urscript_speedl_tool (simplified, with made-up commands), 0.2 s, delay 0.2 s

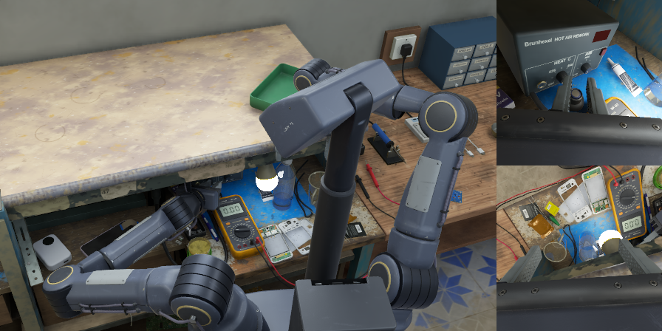R 174 965 1127, 0 100 0, -100 0 -8, 110. L -49 1173 1226, 36 37 86, 93 -16 -32, 20. Camera 1230, 3 67 75, 100 -4 0

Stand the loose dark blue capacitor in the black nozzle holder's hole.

right: speedl(in_tool([0.000, 0.000, 0.000, 0.00, 0.00, 0.00]), a=5)
right: rq_move(0)
left: speedl(in_tool([0.030, 0.027, -0.053, -0.54, 0.24, -0.43]), a=5)
left: rq_move(209)
